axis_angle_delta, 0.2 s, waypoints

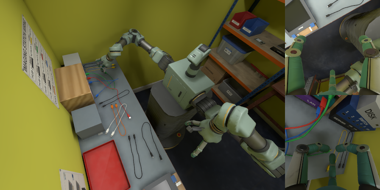R 475 -499 923, 44 -39 -81, -26 -92 30, 18, tips 0 -17 133, 15 9 133, -15 9 133. L 270 334 1126, 0 0 -100, 0 -100 0, 142, tips 0 82 147, 71 -41 147, -71 -41 147. Base. Camera 630 328 1714, -34 -45 -82, -86 49 9

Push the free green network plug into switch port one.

right position: -2.1 -1.5 -2.2; rotation: 0.05 0.07 -1.00 11.7; gripper: 1.8; thumb: 0.0 0.0 0.0; index: 0.0 0.0 0.0; middle: 0.0 0.0 0.0
